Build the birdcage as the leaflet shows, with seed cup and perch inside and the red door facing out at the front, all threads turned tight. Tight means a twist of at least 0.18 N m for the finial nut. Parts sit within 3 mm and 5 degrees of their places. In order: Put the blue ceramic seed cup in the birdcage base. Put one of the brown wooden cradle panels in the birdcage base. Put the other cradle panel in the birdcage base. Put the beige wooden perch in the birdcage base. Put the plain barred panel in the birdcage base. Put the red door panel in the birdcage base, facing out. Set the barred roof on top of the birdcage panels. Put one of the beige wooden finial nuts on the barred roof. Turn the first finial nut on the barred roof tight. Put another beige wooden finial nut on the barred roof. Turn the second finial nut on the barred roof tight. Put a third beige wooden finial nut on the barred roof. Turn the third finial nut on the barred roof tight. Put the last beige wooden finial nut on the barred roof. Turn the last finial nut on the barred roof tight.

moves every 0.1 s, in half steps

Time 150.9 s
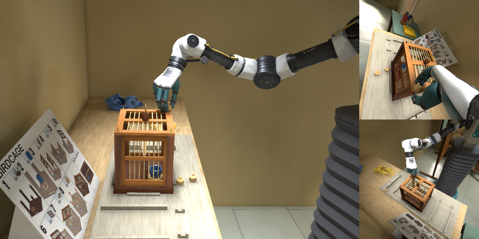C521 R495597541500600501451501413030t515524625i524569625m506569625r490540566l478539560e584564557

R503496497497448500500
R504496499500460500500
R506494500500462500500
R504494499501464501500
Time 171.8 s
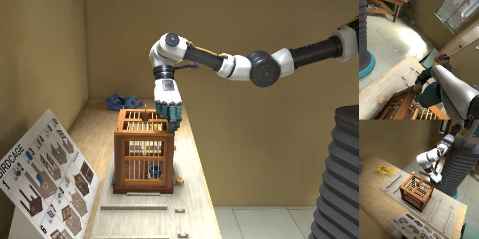C521 R500596491499600500526500403018t515532624i523564625m507565625r490542556l478542551e569553515

hold
hold
R507496499
hold
hold
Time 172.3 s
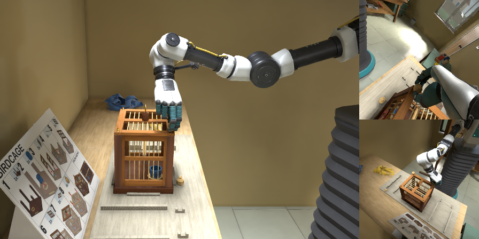C521 R500596491499600500526500403018t515532624i523564625m507565625r490542556l478542551e569554516

hold
R504500499500502500500t503521492i499491497m499490496r500501500
R504502499500506500500t503522491i499490497m499489496
R506504500500512500500t503523491m499488496
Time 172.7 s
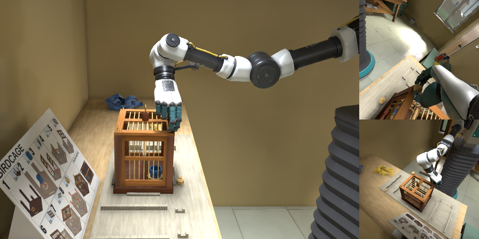C521 R500596491499600500524500403017t515533623i524564625m506565625r490543556l478542551e569554516

R506504500500522500500i499489497
R504500499500540500500
R504498499500558500500
R506498497500578500500
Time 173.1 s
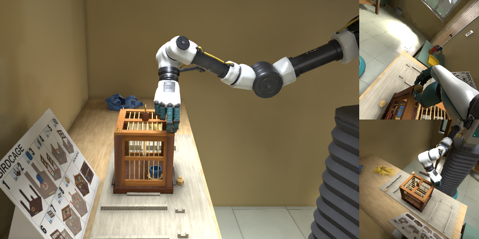C521 R500597491500600500499500400015t516533623i524562624m505565625r490543556l478542551e574565521

R506498497500596500500
R506498497500604500500
R506498497500608500500
R506498497501612501500t501521492i498492497m500487495
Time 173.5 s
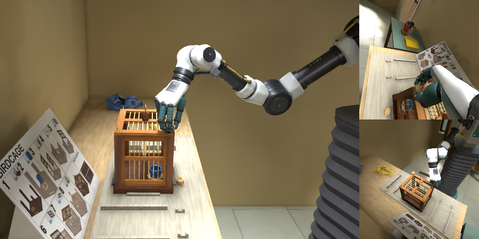C521 R500597491500600500436500424015t516533623i524562625m505565625r490543556l478542550e586580523

R504498499501612501500
R504498499503612500500
R504498499501612499500
R504498499501610499500
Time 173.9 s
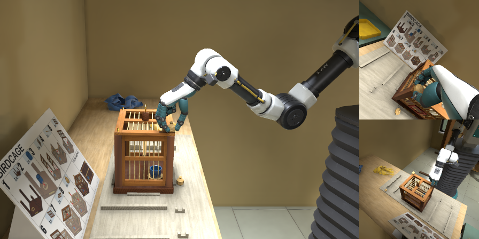C521 R500597490501600500400501491016t516534623i524563624m505566625r490543556l478542550e593586509

R503498500503610500500
R503498500504610499500
R503498500504612499500
R503498500501612499500
